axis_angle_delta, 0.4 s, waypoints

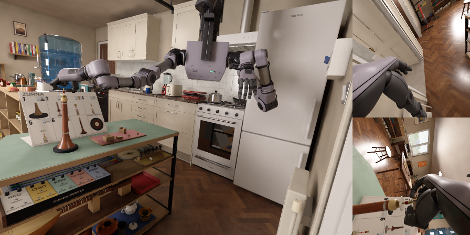R 643 -611 298, -31 -65 -69, 69 -66 30, 11, tips 16 28 108, 22 64 109, 5 43 74, -11 40 66, -27 38 60. L 403 224 341, 0 0 -100, -100 0 0, 96, tips 15 12 123, 26 -105 124, 5 -106 125, -16 -106 122, -40 -102 103. Base. Camera 1332 107 377, -96 -21 -20, -23 97 8

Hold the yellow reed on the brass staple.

right position: 0.0 0.0 -0.1; rotation: 0.39 0.11 0.92 0.1; gripper: 0.1; thumb: 0.0 0.5 0.0; index: 0.0 -0.9 0.0; middle: 0.0 0.0 -0.1; ring: 0.0 0.0 0.0; little: 0.0 0.0 0.0
left position: 0.0 0.0 0.0
base: 0.0 0.0 0.0
